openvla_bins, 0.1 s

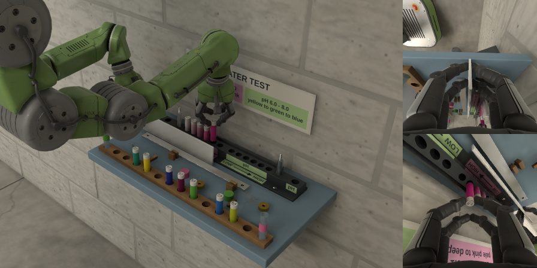R 33 -47 1316, -3 59 81, -100 3 -5, 10, tips 19 -12 147, 18 14 147, -18 6 143, -18 -6 143. L -178 -38 1439, 28 91 29, 66 -40 63, 0, tips 18 6 146, 18 -7 146, -18 -7 146, -18 6 146. Base. Camera 770, 1 -84 -54

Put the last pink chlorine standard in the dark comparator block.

128 132 131 128 128 128 0 128 128 128 128 128 128 128 128 128 128 128 128 128 128 128 128 128 128 0 128 128 128 128 128 128 128 128 128 128 128 128 128 128 128
